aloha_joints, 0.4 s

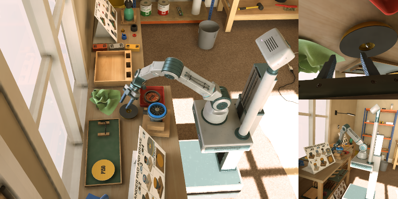R joints -2 46 -36 107 89 55 51, 619 -133 46, 50 36 -79, -59 81 0, 54. Torso joints 480. Base. Camera 578 1077 1530, -6 -64 -77, -100 7 2
[-0.028, 0.810, -0.629, 1.868, 1.561, 0.967, 0.898, 0.49, 0.480, 0.000, 0.000, 0.000]

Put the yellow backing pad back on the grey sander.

[-0.014, 0.841, -0.609, 1.867, 1.595, 0.960, 0.860, 0.49, 0.480, 0.000, 0.000, 0.000]
